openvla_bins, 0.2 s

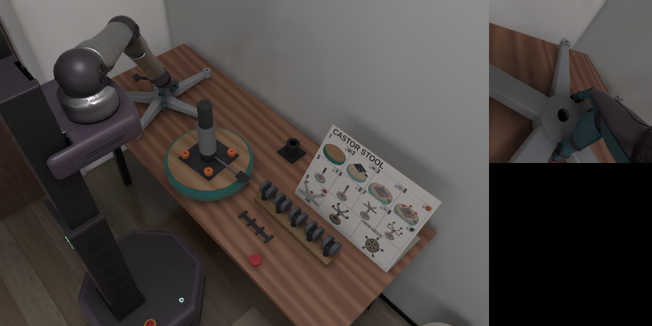R -344 -296 1882, -1 64 77, 7 -77 64, 96, tips 15 -12 123, 23 106 124, 6 107 126, -10 40 66, -21 39 60. Base. Camera 1307, 1 -64 -77

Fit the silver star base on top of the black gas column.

128 128 128 128 128 128 255 128 131 128 128 124 129 128 124 128 128 128 128 128 128 128 128 128 128
